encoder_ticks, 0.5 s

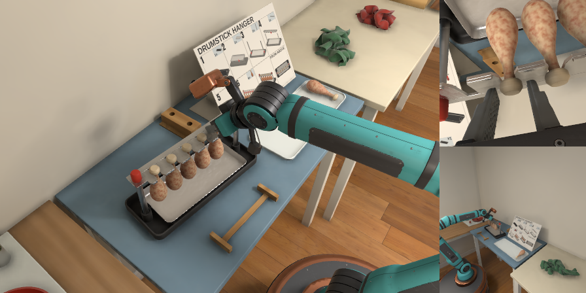R joints -12 -25 118 -11 43 16, 554 73 198, 70 1 -71, -2 100 0, 35. Camera 55 539 838, 49 -47 -73, -69 -72 0
1912,1766,3386,1918,2542,2231,35

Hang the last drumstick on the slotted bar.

1993,1726,3365,2013,2589,2099,35
